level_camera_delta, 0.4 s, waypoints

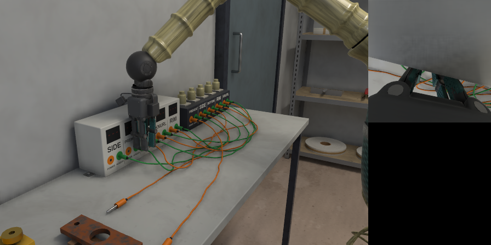R -124 362 897, -1 100 1, 54 0 84, 24. Camera 433, 0 32 95, 100 1 0

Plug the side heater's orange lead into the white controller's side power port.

R502476465500476500534
